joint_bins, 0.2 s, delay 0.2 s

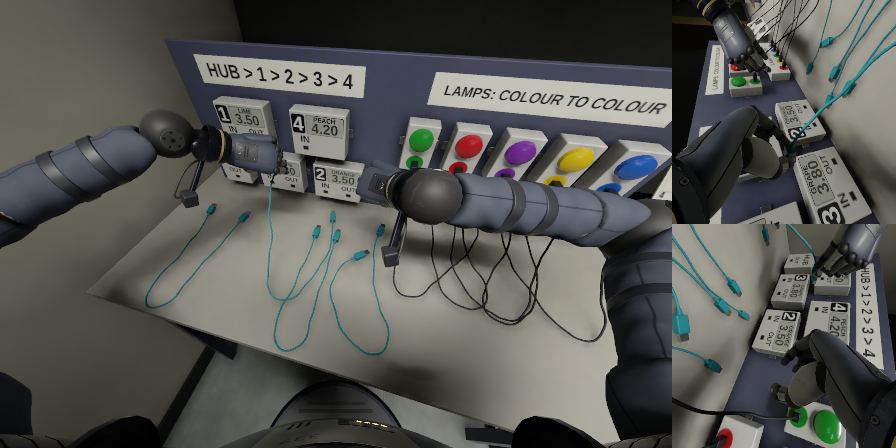R joints 82 41 -78 132 35 -83 13, 519 -105 988, 63 -39 -67, 53 85 0, 18, tips 15 24 124, 15 70 125, 6 43 74, -10 41 66, -21 39 59. L joints 87 57 -80 108 98 -41 -70, 590 142 1008, 73 -13 -67, 18 98 0, 4, tips 16 -33 124, 17 -59 125, 6 -45 63, -10 -42 56, -22 -42 51. Torso joints 613. Base. Head 0 48. Camera 129 0 1323, 67 0 -74, 0 -100 0

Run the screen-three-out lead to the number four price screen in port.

122 97 117 97 112 118 143 49 128 128 128 128 128 128 128 128 128 128 128 128 128 128 128 130 136 139 117 150 108 105 0 128 128 128 128 128 128 128 128 128 128 128 128 128 128 128 128 128 128 128 128 128
